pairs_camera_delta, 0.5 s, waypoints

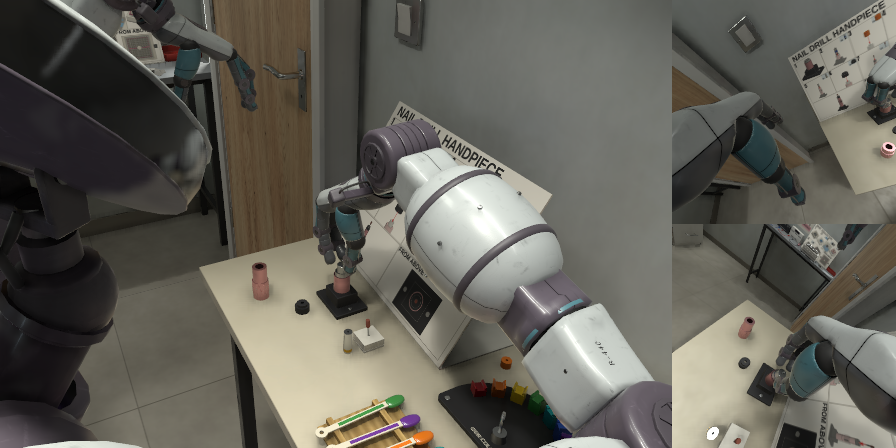R 11 55 959, 2 86 51, -51 -43 75, 21, tips 22 37 153, 34 78 154, 9 79 155. L -219 -207 1040, -1 86 51, -84 27 -48, 119, tips 21 13 152, 30 -130 154, 6 -130 154. Camera 628, 1 -86 -51

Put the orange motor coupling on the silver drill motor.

R: position x=+60 y=+6 z=-85 rotation rx=+0.0 ry=+34.2 rz=+22.4 grip=+1 thumb thumb_x=-1 thumb_y=-1 thumb_z=+1 index index_x=+0 index_y=+1 index_z=+1 middle middle_x=+0 middle_y=+1 middle_z=+0 | L: position x=+0 y=+0 z=+0
